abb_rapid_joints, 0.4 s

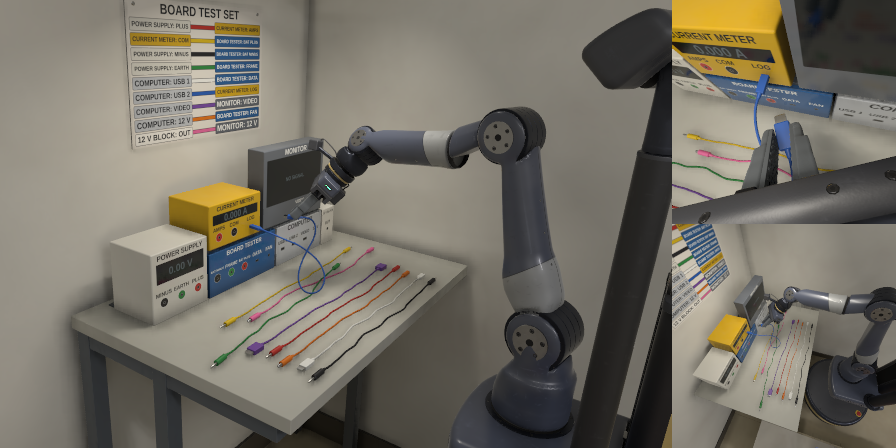R joints 11 24 73 33 52 -54, 635 -14 173, 59 33 -74, 48 -88 0, 15. Torso joints 275. Base. Camera -85 1008 569, 49 -81 -32, -85 -53 6
MoveAbsJ [11.2,24.4,73.4,33.5,52.4,-53.6], vmax, fine, tool0;
g_MoveTo 14.7;
Set_torso [274.6];
Set_base [0.0,0.0,0.0];

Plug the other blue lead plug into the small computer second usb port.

MoveAbsJ [17.4,25.2,78.1,29.3,42.1,-44.7], vmax, fine, tool0;
g_MoveTo 0.0;
